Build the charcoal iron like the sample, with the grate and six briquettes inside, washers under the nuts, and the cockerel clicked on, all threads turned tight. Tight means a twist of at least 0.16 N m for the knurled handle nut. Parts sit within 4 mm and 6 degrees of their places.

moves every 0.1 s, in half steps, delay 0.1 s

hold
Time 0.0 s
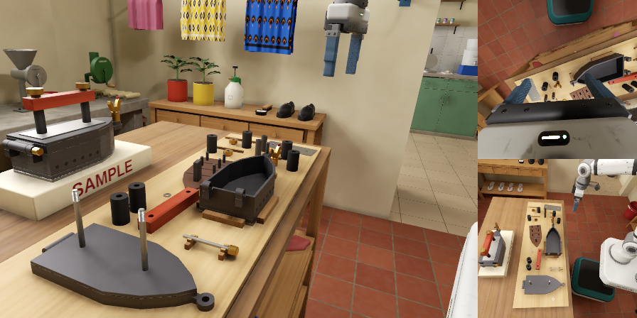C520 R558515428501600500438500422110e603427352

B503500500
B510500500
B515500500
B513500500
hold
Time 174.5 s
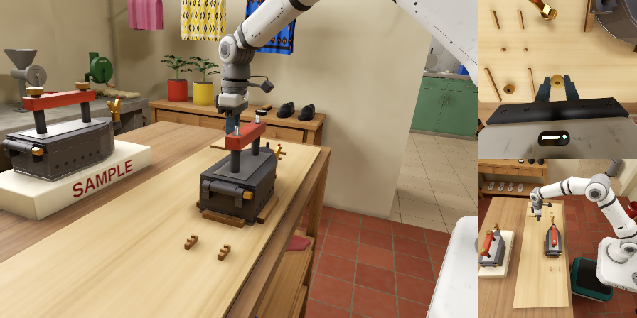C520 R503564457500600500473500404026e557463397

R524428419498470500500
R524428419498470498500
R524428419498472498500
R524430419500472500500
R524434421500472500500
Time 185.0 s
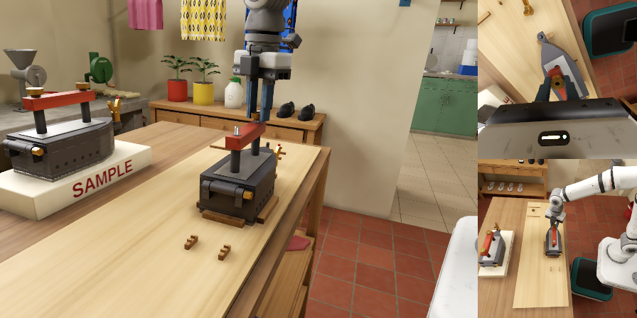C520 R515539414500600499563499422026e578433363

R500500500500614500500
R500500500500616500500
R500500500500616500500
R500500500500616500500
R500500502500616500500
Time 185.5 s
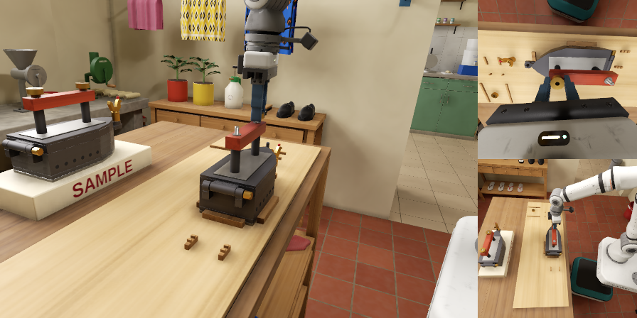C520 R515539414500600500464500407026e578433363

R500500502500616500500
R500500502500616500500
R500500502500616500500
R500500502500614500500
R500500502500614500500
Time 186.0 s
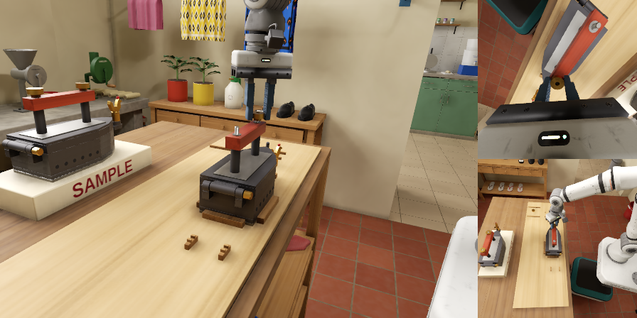C520 R515539414500600500401500485026e578433363

R500500502500616500500
R500500502500616500500
R500500502500616500500
R500500500500616500500
R500500500500616500500
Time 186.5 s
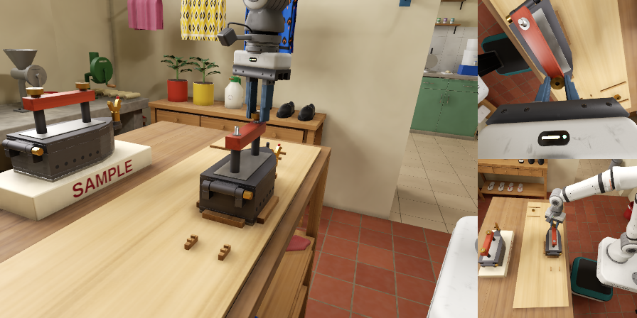C520 R515539414501600500437501578026e578433363

R500500500500616500500
R500500500500614500500
R500500500500608500500
R500500500500570500500
R500500500500526500510
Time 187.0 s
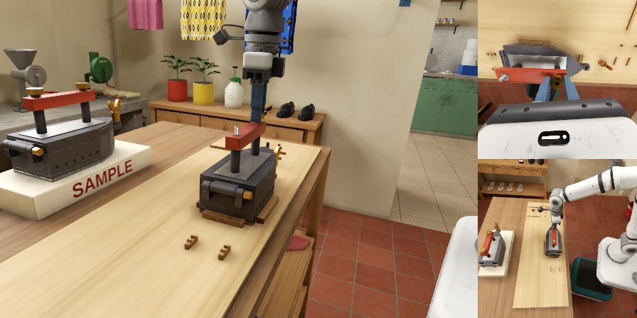C520 R515539414501600500534500594026e578433363

R500500500500502500507
R500500500500490500500
R500500500500452500500
R500500500500412500500
R500498500500390500500
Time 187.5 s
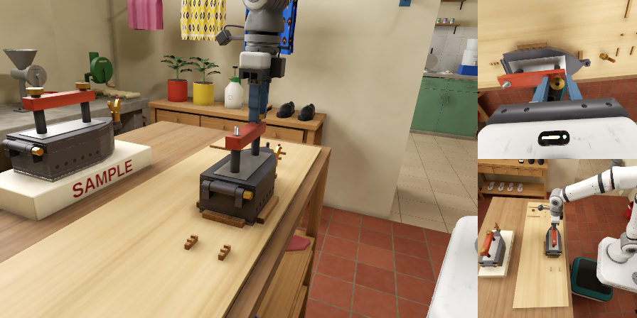C520 R515539414501600500532500595033e578433363

R500498500500384500500
R500500500500384500500
R502500500500386500500
R502500500500386500500
R500500500500384500500
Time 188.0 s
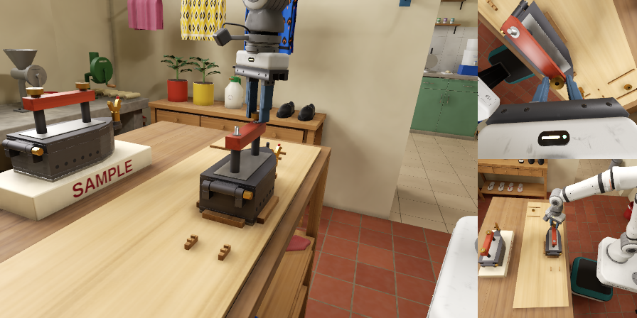C520 R515539414501600500436500577033e578433363

R500500500500384500500
R500500500500384500500
R500498500500386500500
R500498500500386500500
R500500500500384500500
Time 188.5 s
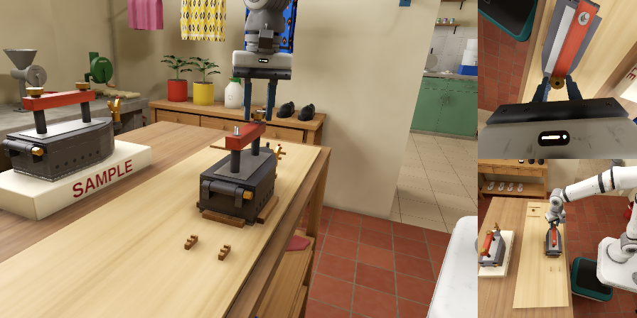C520 R515539414500600500401500483033e578433363

R500500500500384500500
R500500498500386498500
R500500500500386498500
R500500500500384500500
R500500500500384500500
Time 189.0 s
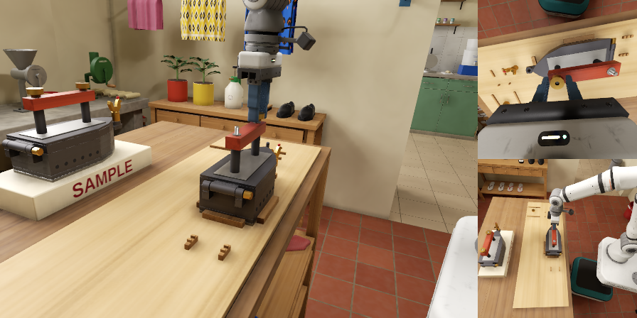C520 R515539414501600500465500406033e577433363

R502498500500384500500
R500500500500386500500
R500500500500386500500
R500500500500384500500
R500498500500384500500
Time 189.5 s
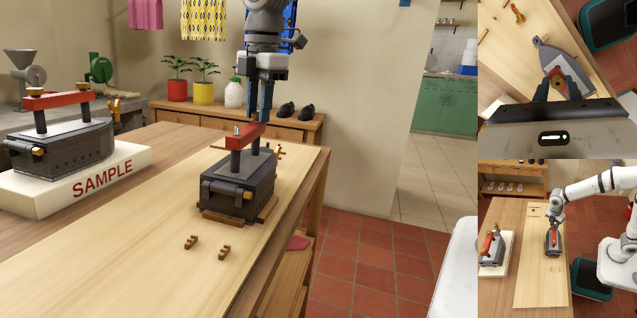C520 R515539414501600500564499423033e577433363

R500500500500386500500
R500500500500386500500
R500500500500384500500
R500498500500384500500
R500500500500392500500
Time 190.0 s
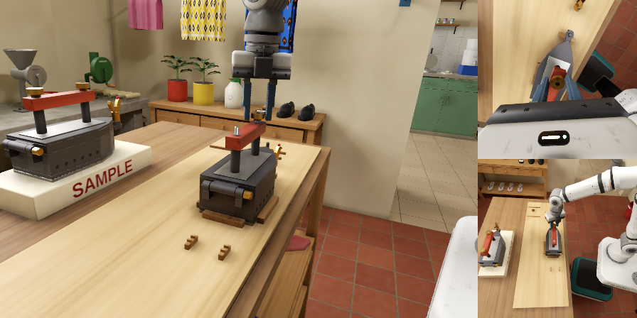C520 R515539414501600500599499517033e577433363

R500500500500432500500
R500500500500474500500
hold
R500498498500500500489
hold
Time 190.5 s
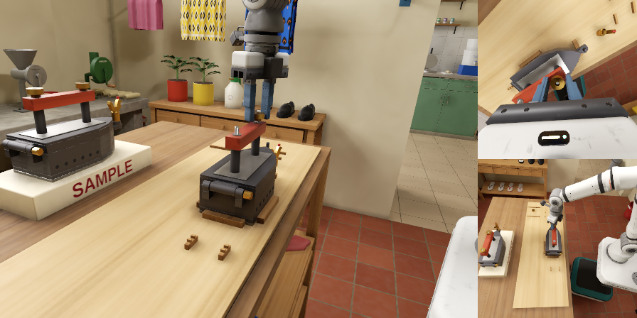C520 R515539414501600500577499563033e577433363

R502500500
hold
hold
R500500500500500500493
R500500500500500500504
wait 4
R500500500500548500500
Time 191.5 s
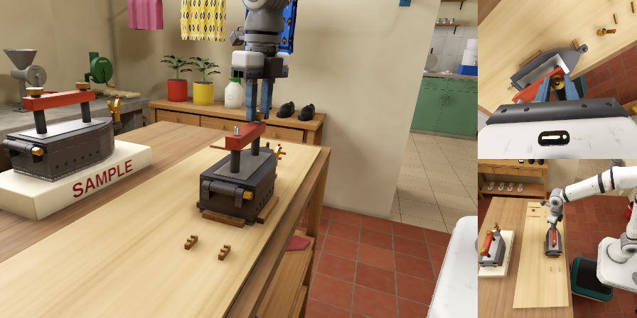C520 R515539414501600500577499563026e577433363

R500500500500594500500
R500500500500614500500
R500500500500614500500
R500500500500614500500
R500500500500616500500
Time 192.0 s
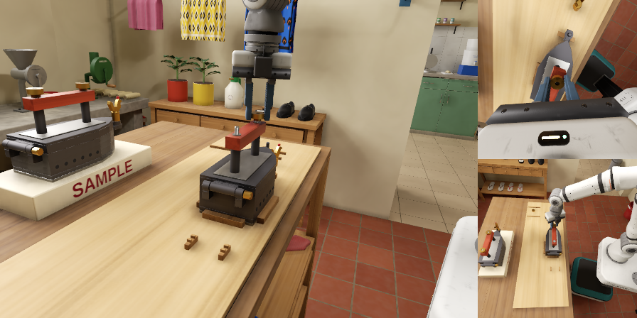C520 R515539414501600500600499494026e577433363

R500500500500616500500
R500500500500616500500
R500500500500616500500
R500500500500616500500
R500500500500614500500
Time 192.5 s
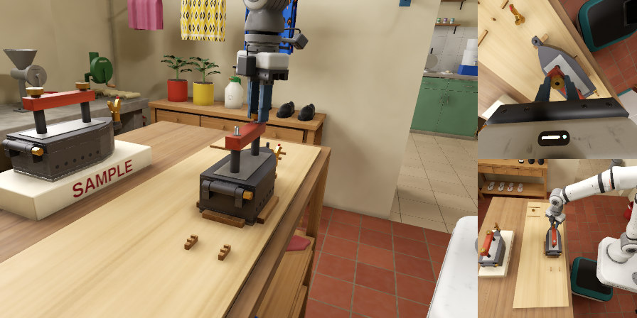C520 R515539414501600499545499411026e578433363

R500500500500614500500
R500500500500616500500
R500500502500616500500
R500500502500616500500
R500500502500616498500
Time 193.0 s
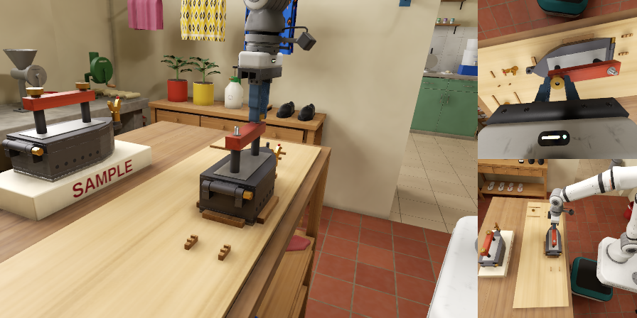C520 R515539414500600499445500416026e578433363

R500500502500616498500
R500500502500616500500
R500500502500616500500
R500500502500614500500
R500500502500614500500
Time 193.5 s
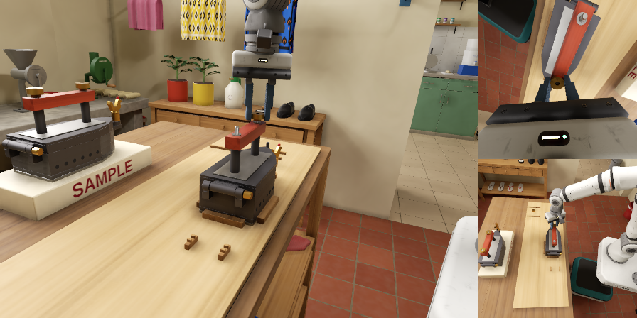C520 R515539414500600499400501506026e578433363

R500500502500616498500
R502500502500616498500
R502500500500616500500
R502500500500616500500
R502500500500616500500
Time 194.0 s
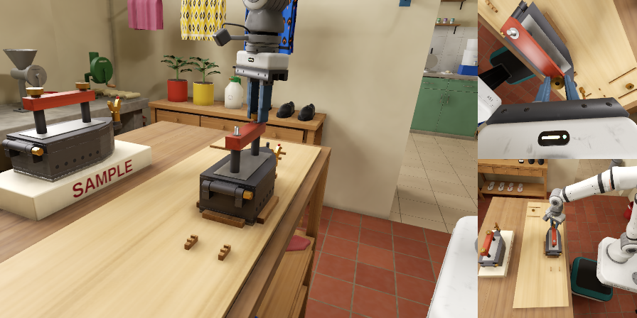C520 R515539414500600500455501589026e578433363

R500500500500616498500
R500500500500608498500
R500500500500568500500
R500500500500526500510
R500500500500504500507
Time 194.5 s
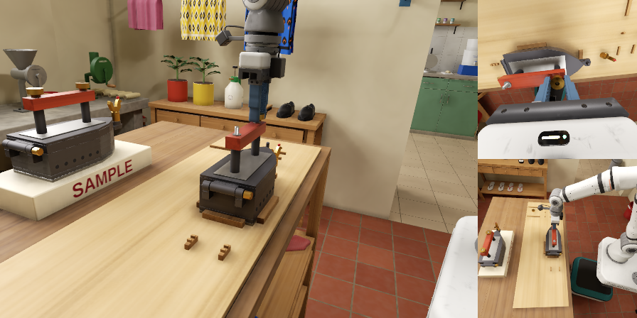C520 R515539414501600499543500590026e577433363

R500500500500490500500
R500500500500452500500
R500500500500410500500
R500500500500390500500
R500500500500386500500
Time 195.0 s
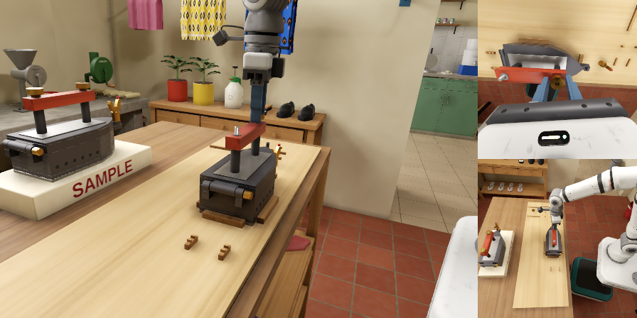C520 R515539414501600499514500599033e577433363

R500500500500384500500
R500500500500384502500
R500500500500384502500
R502500500500386500500
R502500500500386500500
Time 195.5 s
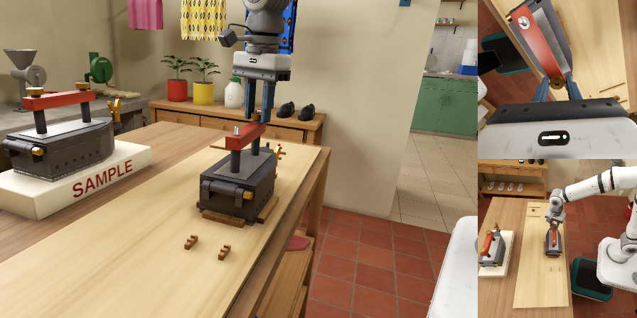C520 R515539414500600500421500562033e577433363

R500498498500384500500
R500498500500384500500
R500500500500384500500
R500500500500386500500
R500500500500386500500
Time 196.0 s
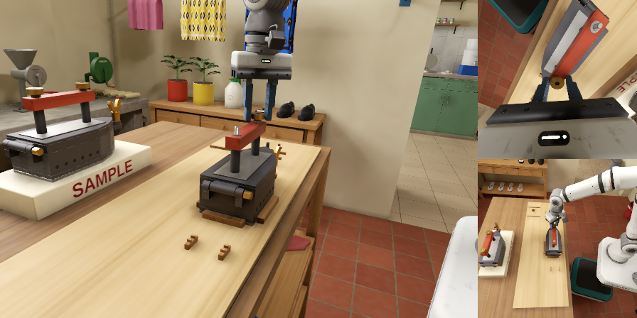C520 R515539414500600500407500463033e578433363

R500500500500384500500
R500500500500384500500
R500500500500386500500
R500498500502386500500
R500500500502384500500
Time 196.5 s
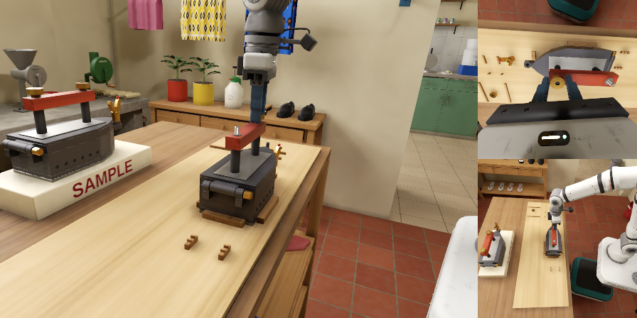C520 R515539414500600499485499401033e577433363

R502500500500384500500
R502500500500384500500
R500498500500386500500
R500498498500386500500
R500500500500384500500
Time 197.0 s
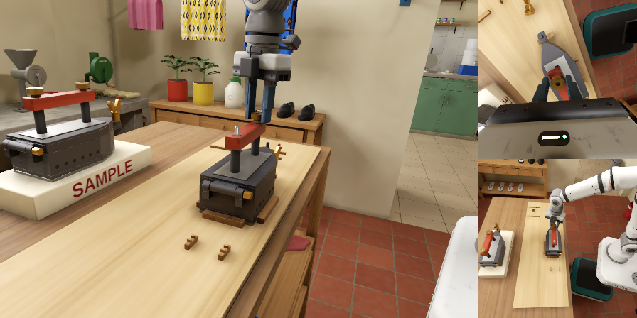C520 R515539414500600500578499438033e578433363

R500500500500384500500
R500500500500386500500
R500500500500386500500
R500500500500392500500
R500500500500430500500
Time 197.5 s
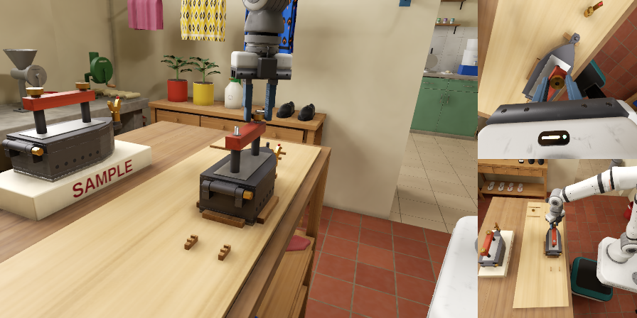C520 R515539414501600500593499536033e577433363

hold
hold
R500498500500500502489
hold
hold
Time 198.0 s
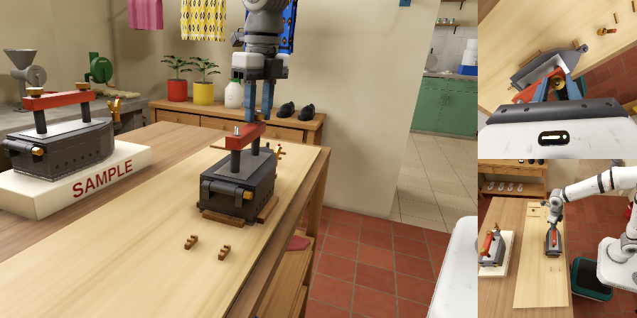C520 R515539414501600500577500563033e577433363

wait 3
R500500500500500500494
hold
hold
R500500500500548498500
R500500500500594498500
R500500500500614500500
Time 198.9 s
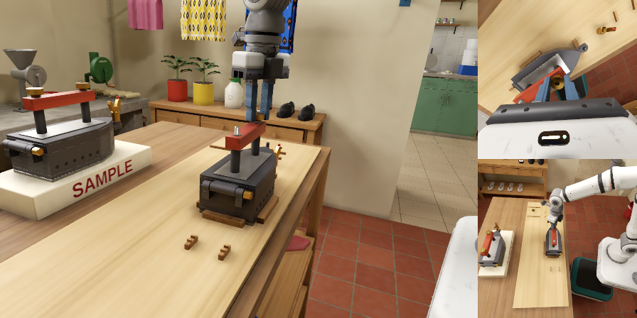C520 R515539414501600500585500553026e577433363

R500500500500614500500
R500500500500614500500
R500500500500616500500
R500500500500616500500
R500500500500616500500
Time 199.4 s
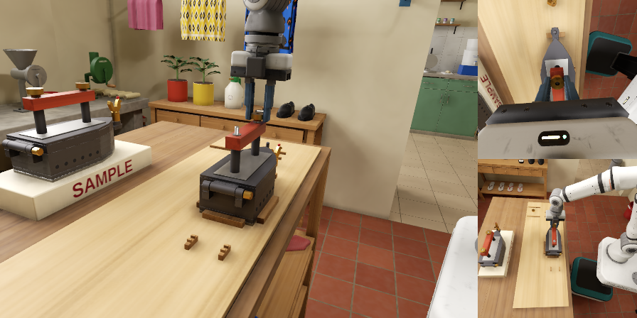C520 R515539414500600500589499454026e578433363

R500500500500616500500
R500500500500616500500
R500500500500616500500
R498502500500614500500
R500502500500614500500
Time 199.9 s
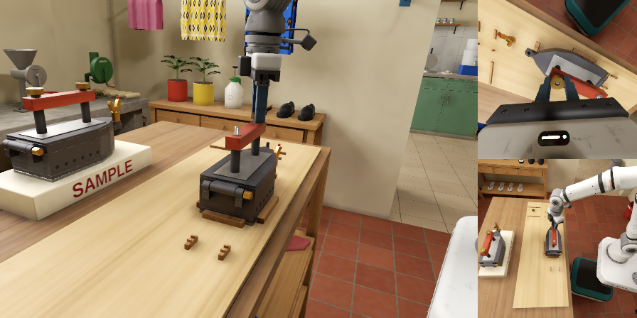C520 R515539414500600500504500400026e578433363

R500502500500616500500
R500502500500616500500
R500502500500616500500
R500502502500616500500
R500502502500616500500
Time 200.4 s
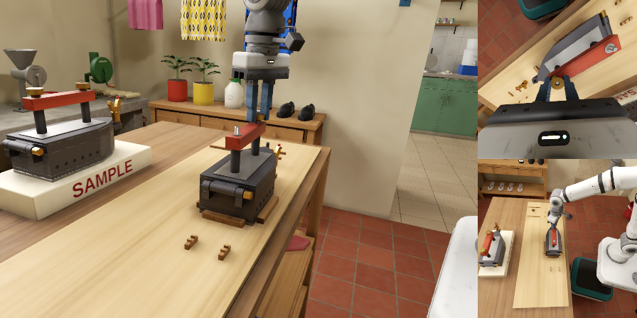C520 R515539414500600500416500446025e578433363

R500502502500614500500
R500502502500614500500
R500502502500616500500
R500502502500616500500
R500502502500616500500
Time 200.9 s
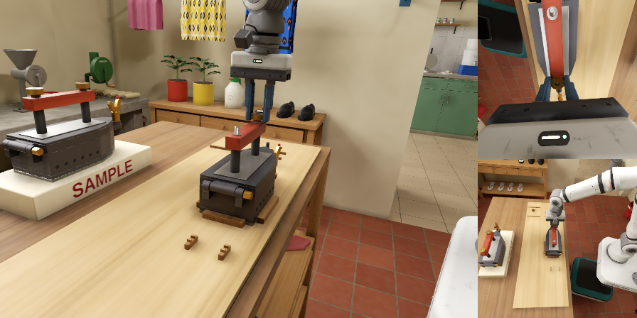C520 R515539414501600500411501546025e577433363

R500502500500616500500
R500502500500616500500
R500502500500616500500
R500502500500616500500
R500502500500608500500
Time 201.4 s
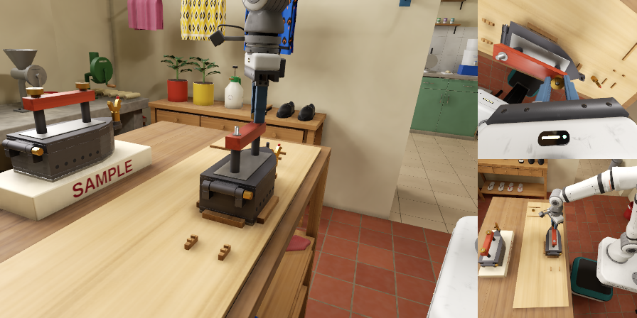C520 R515539414501600500495500600025e577433363

R500502500500568500500
R500502500500526500510
R500502500500504500508
R500502500500490500500
R500500500500452500500
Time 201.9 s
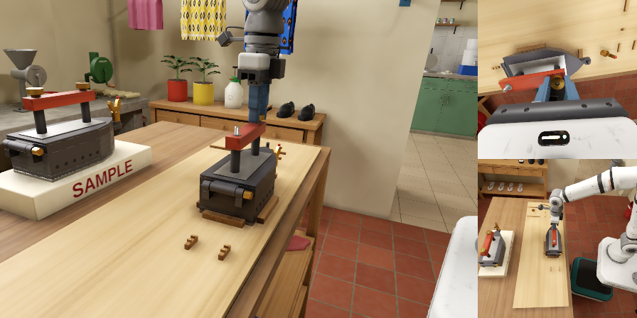C520 R515539414501600500545500589031e577433363

R500498500500410500500
R500498500500388500500
R500500500500384500500
R500500500500386500500
R500500500500386500500
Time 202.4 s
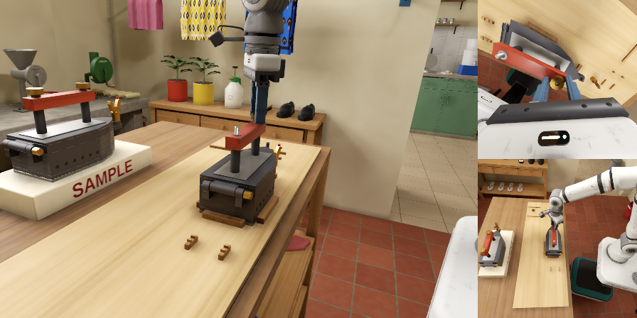C520 R515540414501600500472500596033e577433363

R500498500500384500500
R502498500498384500500
R502500500498386500500
R500500500500386500500
R500500500500384500500
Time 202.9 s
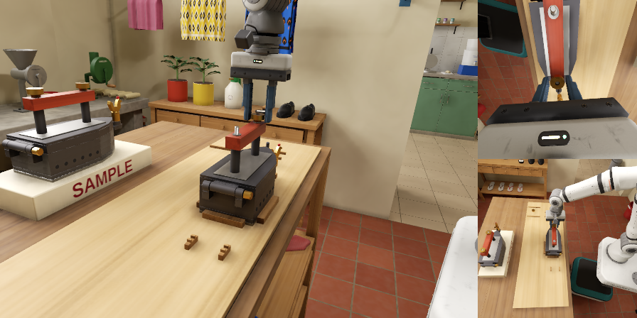C520 R515539414501600500403501525033e577433363

R500500498500384500500
R500500500500386500500
R500500500500386500500
R500498500500384500500
R500500500500384500500
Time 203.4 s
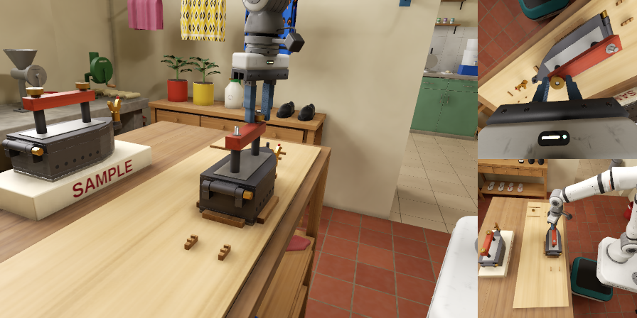C520 R515539414501600500430500429033e577433363

R500500500500384500500
R500500500500386500500
R500500500500386500500
R500500500500384500500
R500500500500384500500
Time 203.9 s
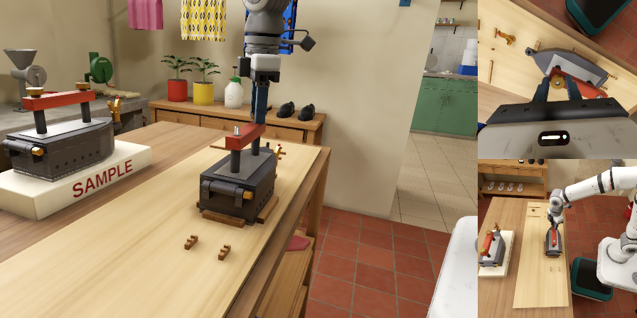C520 R515540414500600500527500404033e577433363

R500498500500386500500
R502498500500386500500
R502500500500384500500
R500500500500384500500
R500500500500384500500
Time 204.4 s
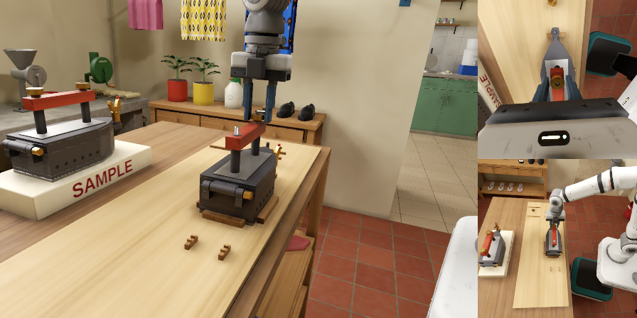C520 R515539414501600499597499475033e577433363

R500500500500386500500
R500500500500394500500
R500500500500432500500
R500500500500472502500
hold
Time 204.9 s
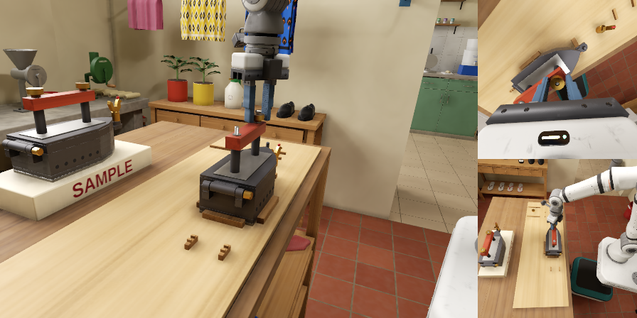C520 R515540414501600500579499561033e577433364

R500498500500500500489
hold
hold
hold
hold
